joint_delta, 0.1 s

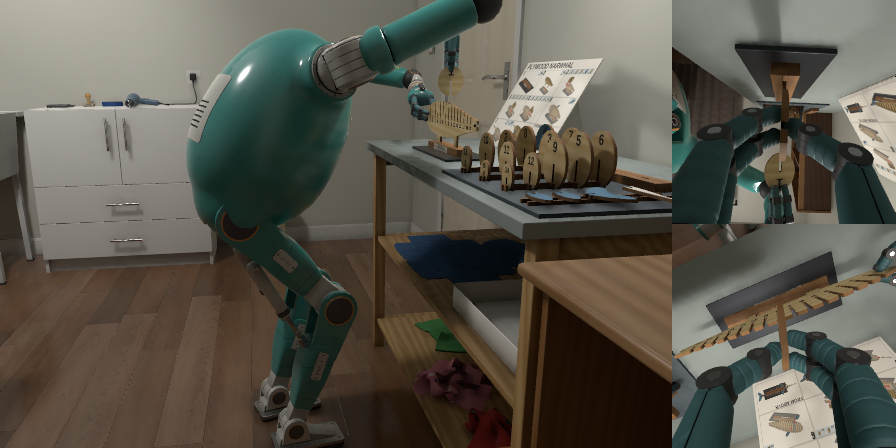R joints 139 52 -68 91 113 -102 17, 482 -39 1052, 4 7 -100, 52 85 9, 0, tips 0 -8 145, 12 9 146, -12 9 146. L joints 104 79 -79 84 -20 71 -2, 531 160 904, -20 -86 -47, 97 -23 1, 0, tips 0 9 145, 12 -8 146, -12 -8 146. Torso joints 346. Base. Camera -442 -1494 1017, 35 90 -24, 93 -37 -1

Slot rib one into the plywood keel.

R516405492401483501431499t500520489i500484492m500484492 L500501500500500500499499t500480489i500516493m500516493
